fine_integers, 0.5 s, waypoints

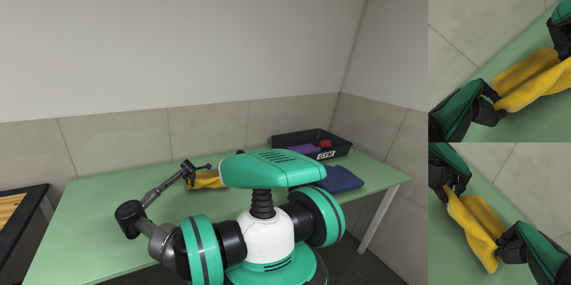R 617 -94 64, 6 2 -100, 98 18 6, 0, tips 13 44 124, 23 55 127, 4 44 122, -12 47 121, -27 49 109. L 638 90 51, 6 -6 -100, -99 12 -7, 1, tips 15 -34 125, 22 -50 125, 9 -51 126, -12 -47 122, -28 -88 110. Base. Camera -271 288 774, 84 -30 -45, -34 -94 1
61672,-9366,6358,19866,23888,794,0,1341,4374,12404,2261,5461,12692,361,4361,12249,-1208,4695,12147,-2739,4869,10888,63814,8999,5089,-20720,23468,-1292,94,1518,-3427,12479,2163,-4971,12549,866,-5070,12644,-1231,-4670,12202,-2799,-8812,10960,0,0,0

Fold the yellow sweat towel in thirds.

57734,-9359,3818,20123,24188,0,0,2028,7916,10388,1835,2873,11526,470,3955,12020,-1207,4689,12147,-2741,4865,10888,61255,8955,3691,-20893,23855,-579,0,1932,-7183,10524,1821,-2825,11458,467,-3791,11931,-1232,-4670,12203,-2794,-8896,10965,0,-1,0
